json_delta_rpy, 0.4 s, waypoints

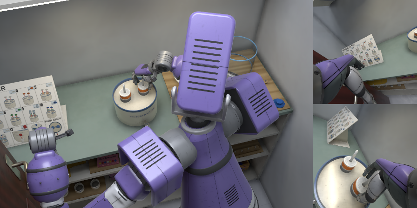R 538 -129 175, 3 0 -100, 94 35 3, 54, tips 15 12 124, 24 81 125, 7 81 125, -10 41 60. L 392 376 312, 0 0 -100, -100 0 0, 96, tips 15 12 123, 21 -106 124, 4 -106 125, -13 -107 122. Base. Camera -337 417 1307, 51 -36 -78, -61 -80 -3

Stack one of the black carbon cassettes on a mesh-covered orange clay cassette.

{"right": {"position": {"x": 1.3, "y": -22.8, "z": 37.0}, "rotation": {"roll": -0.3, "pitch": 0.3, "yaw": -1.0}, "grip": 0.59, "thumb": {"thumb_x": 0.0, "thumb_y": -1.0, "thumb_z": 0.0}, "index": {"index_x": 0.0, "index_y": 1.6, "index_z": 0.0}, "middle": {"middle_x": 0.0, "middle_y": 0.3, "middle_z": 0.0}, "ring": {"ring_x": 0.0, "ring_y": -1.5, "ring_z": 6.0}}, "left": {"position": {"x": 0.0, "y": 0.1, "z": -0.1}}}
